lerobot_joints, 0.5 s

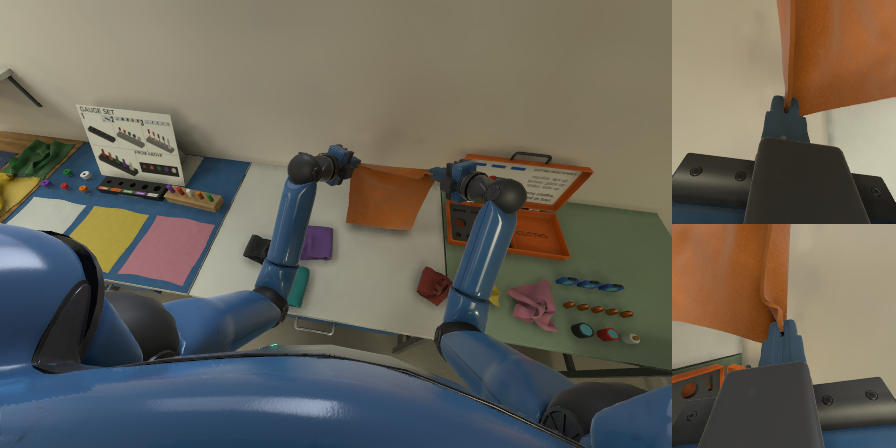R joints 8 16 114 32 -80 -119, 642 -180 1158, 74 42 -52, 46 26 85, 3. L joints -10 16 114 18 -73 -107, 642 53 1158, 74 -43 -52, -45 27 -85, 3. Torso joints 776. Base. Head 10 58. Camera 99 12 1688, 52 9 -85, 17 -98 0
{"right_j1.pos": 8.4, "right_j2.pos": 15.5, "right_j3.pos": 114.2, "right_j4.pos": 32.4, "right_j5.pos": -79.7, "right_j6.pos": -118.8, "right_grip.pos": 3, "left_j1.pos": -9.5, "left_j2.pos": 15.7, "left_j3.pos": 113.8, "left_j4.pos": 18.4, "left_j5.pos": -73.4, "left_j6.pos": -106.9, "left_grip.pos": 3, "t1.pos": 776.3, "forward.pos": 0.0, "left.pos": 0.0, "turn_left.pos": 0.0, "pan.pos": 10.0, "tilt.pos": 58.0}

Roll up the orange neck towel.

{"right_j1.pos": 8.6, "right_j2.pos": 7.4, "right_j3.pos": 118.4, "right_j4.pos": 30.9, "right_j5.pos": -80.6, "right_j6.pos": -120.8, "right_grip.pos": 0, "left_j1.pos": -11.3, "left_j2.pos": 7.6, "left_j3.pos": 117.8, "left_j4.pos": 15.9, "left_j5.pos": -73.6, "left_j6.pos": -106.0, "left_grip.pos": 3, "t1.pos": 776.3, "forward.pos": 0.0, "left.pos": -0.1, "turn_left.pos": 0.0, "pan.pos": 10.1, "tilt.pos": 58.0}
